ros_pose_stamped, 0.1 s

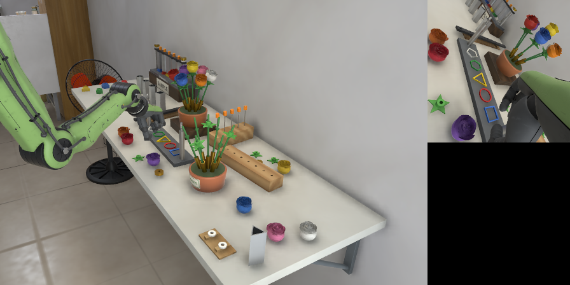R 591 -195 954, 13 -17 -98, 98 15 10, 13, tips 18 27 106, 18 67 108, 6 44 74, -10 40 66. Base. Camera -340 -830 1492, 81 37 -45, 42 -91 2
pose: {position: {x: 0.5908, y: -0.1946, z: 0.9544}, orientation: {x: 0.652, y: 0.750, z: -0.024, w: 0.105}}
gripper: {position: 0.0131}
thumb: {thumb_x: 0.0176, thumb_y: 0.0273, thumb_z: 0.1062}
index: {index_x: 0.0178, index_y: 0.0669, index_z: 0.1079}
middle: {middle_x: 0.0065, middle_y: 0.0440, middle_z: 0.0745}
ring: {ring_x: -0.0101, ring_y: 0.0404, ring_z: 0.0658}
base: {forward: 0.0000, left: 0.0000, turn_left: 0.000}

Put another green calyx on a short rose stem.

pose: {position: {x: 0.6033, y: -0.1488, z: 0.9217}, orientation: {x: 0.577, y: 0.808, z: -0.055, w: 0.108}}
gripper: {position: 0.0126}
thumb: {thumb_x: 0.0176, thumb_y: 0.0274, thumb_z: 0.1062}
index: {index_x: 0.0179, index_y: 0.0662, index_z: 0.1070}
middle: {middle_x: 0.0065, middle_y: 0.0440, middle_z: 0.0746}
ring: {ring_x: -0.0101, ring_y: 0.0404, ring_z: 0.0659}
